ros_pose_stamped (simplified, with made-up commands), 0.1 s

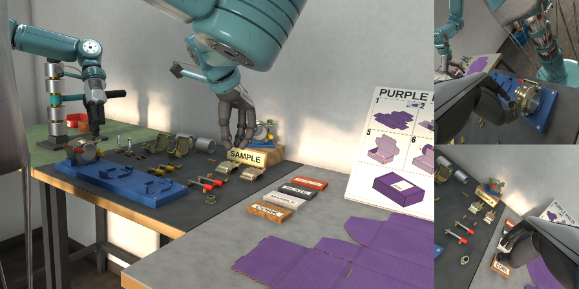R 518 -179 145, -1 1 -100, 100 0 -1, 17, tips 15 31 124, 21 63 125, 4 63 125. L 416 237 105, 0 0 -100, 26 97 0, 14, tips 15 -26 124, 15 -68 126, 7 -43 73. Base. Camera -48 -671 335, 70 67 -25, 70 -71 6
right_pose: {position: {x: 0.5179, y: -0.1793, z: 0.1449}, orientation: {x: -0.708, y: -0.706, z: -0.001, w: 0.004}}
right_gripper: {position: 0.0166}
right_thumb: {thumb_x: 0.0146, thumb_y: 0.0311, thumb_z: 0.1241}
right_index: {index_x: 0.0214, index_y: 0.0626, index_z: 0.1254}
right_middle: {middle_x: 0.0044, middle_y: 0.0629, middle_z: 0.1254}
left_pose: {position: {x: 0.4161, y: 0.2367, z: 0.1047}, orientation: {x: -0.132, y: -0.991, z: 0.000, w: 0.002}}
left_gripper: {position: 0.0142}
left_thumb: {thumb_x: 0.0154, thumb_y: -0.0262, thumb_z: 0.1241}
left_index: {index_x: 0.0152, index_y: -0.0676, index_z: 0.1255}
left_middle: {middle_x: 0.0066, middle_y: -0.0434, middle_z: 0.0727}
base: {forward: 0.0000, left: 0.0000, turn_left: 0.000}

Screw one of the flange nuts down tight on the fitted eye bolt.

right_pose: {position: {x: 0.5180, y: -0.1794, z: 0.1453}, orientation: {x: -0.708, y: -0.706, z: 0.000, w: 0.004}}
right_gripper: {position: 0.0173}
right_thumb: {thumb_x: 0.0147, thumb_y: 0.0310, thumb_z: 0.1241}
right_index: {index_x: 0.0214, index_y: 0.0634, index_z: 0.1251}
left_pose: {position: {x: 0.4153, y: 0.2371, z: 0.1047}, orientation: {x: 0.095, y: -0.996, z: 0.000, w: 0.002}}
left_gripper: {position: 0.0144}
left_thumb: {thumb_x: 0.0152, thumb_y: -0.0261, thumb_z: 0.1240}
left_index: {index_x: 0.0145, index_y: -0.0671, index_z: 0.1255}
left_middle: {middle_x: 0.0066, middle_y: -0.0433, middle_z: 0.0747}
base: {forward: 0.0001, left: -0.0001, turn_left: 0.000}
